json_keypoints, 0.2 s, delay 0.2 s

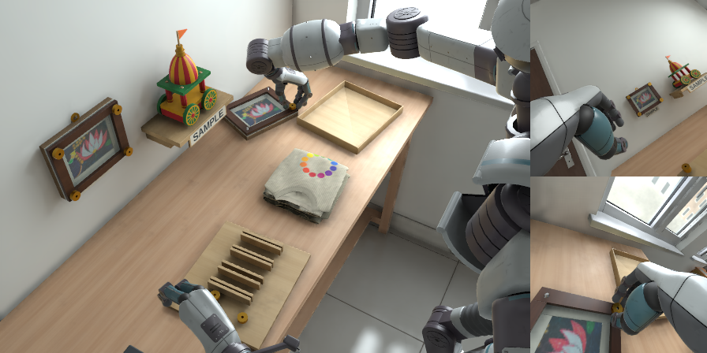R 797 -425 55, 0 -1 -100, -64 -77 1, 21, tips 21 39 153, 34 79 155, 9 80 154. L 534 472 247, 75 -15 -64, -63 13 -77, 24, tips 21 -35 153, 30 -80 155, 6 -80 155. Base. Camera 115 820 1112, 38 -60 -71, -85 -53 -1
{"right": {"points": [797.9, -424.3, 174.8, 810.4, -409.9, 54.6, 784.5, -441.1, 55.0], "thumb": [21.2, 38.8, 152.8], "index": [33.7, 79.5, 154.6], "middle": [9.1, 80.0, 154.4]}, "left": {"points": [443.8, 490.7, 323.9, 520.0, 475.0, 229.9, 548.0, 469.2, 264.1], "thumb": [21.4, -35.3, 153.3], "index": [30.2, -79.9, 154.5], "middle": [6.2, -80.4, 154.7]}, "base": [0.0, 0.0, 0.000]}

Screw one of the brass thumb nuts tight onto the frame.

{"right": {"points": [796.6, -424.8, 174.4, 795.9, -397.2, 54.2, 796.5, -453.8, 54.6], "thumb": [21.2, 28.8, 152.8], "index": [33.7, 86.5, 154.6], "middle": [9.1, 86.6, 154.3]}, "left": {"points": [443.4, 490.3, 324.2, 519.7, 474.7, 230.3, 547.5, 468.9, 264.3], "thumb": [21.3, -34.9, 153.3], "middle": [6.2, -80.5, 154.8]}}
